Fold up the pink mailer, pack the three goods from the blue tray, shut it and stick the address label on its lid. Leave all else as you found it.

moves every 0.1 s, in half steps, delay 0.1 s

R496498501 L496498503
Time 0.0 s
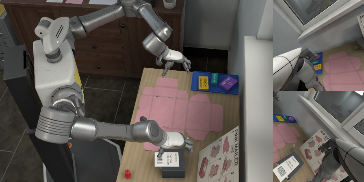C549 R520809431500600500598500522104t509490633i525612635m507613635r489613631e425710399 L532809540500600500402500478104t509510633i525388635m506387635r489387631e480759618

B498504496
B495513485
B490526470
B485538456
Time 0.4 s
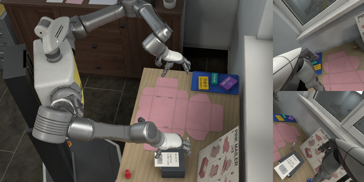C549 R514809429499600500598501518104t509490633i525612635m507613635r489613631e417710403 L530809538499600501402499482104t509510633i525388635m506387635r489387631e480759619

R492492508 B481549445
L495496504 B479556437
B478560432
B478560432
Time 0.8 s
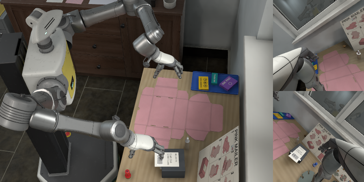C549 R483808429500600500600500501104t509490633i525612635m507613635r489613631e384710419 L518808533500600500400500500104t509510633i525388635m506387635r489387631e484759620

B479557435
B481550442
B484541452
B489530466
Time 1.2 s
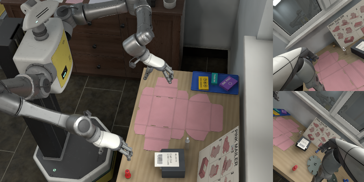C549 R455808432500600500599500484104t509490633i525612635m507613635r489613631e355710439 L506808529500600500401500516104t509510633i525388635m506387635r489387631e487759620

B494517481
hold
hold
hold
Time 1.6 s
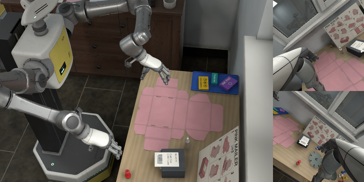C549 R450809433500600500598500481104t509490633i525612635m507613635r489613631e350710443 L505809529500600500402500520104t509510633i525388635m506387635r489387631e488759621

hold
hold
hold
hold
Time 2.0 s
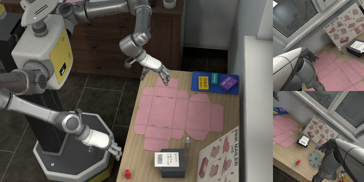C549 R449808433500600500598500481104t509490633i525612635m507613635r489613631e350710444 L504808529500600500402500520104t509510633i525388635m506387635r489387631e488759621

hold
hold
hold
E502500
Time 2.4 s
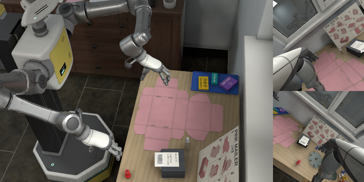C549 R450809433500600500598500481104t509490633i525612635m507613635r489613631e350710444 L504809528500600500402500520104t509510633i525388635m506387635r489387631e488759621

E519497
E546493
E574488
E585486
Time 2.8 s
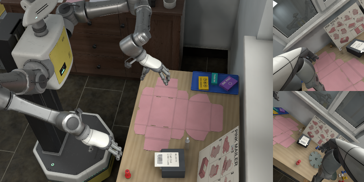C549 R450808433500600500598500481104t509490633i525612635m507613635r489613631e350710444 L504809529500600500402500520104t509510633i525388635m506387635r489387631e488759621

E574488
hold
hold
hold
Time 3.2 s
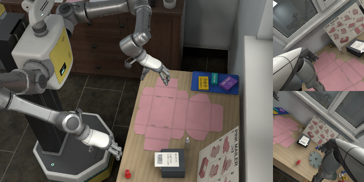C549 R450808433500600500598500481104t509490633i525612635m507613635r489613631e350710444 L504809529500600500402500520104t509510633i525388635m506387635r489387631e488759621

hold
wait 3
Rt500501500i500502499
Rt502515504i500507497m500507499r500502499
Rt509554503i502524488m499522496r498512496
